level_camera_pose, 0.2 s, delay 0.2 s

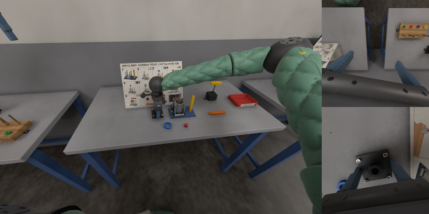R -20 490 514, 0 100 0, -13 0 99, 74. L -597 59 465, 0 100 0, -99 0 10, 110. Base. Camera 507, 0 65 76, 100 0 0
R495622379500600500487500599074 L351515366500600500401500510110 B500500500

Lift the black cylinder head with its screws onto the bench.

R495623379500600500487500599064
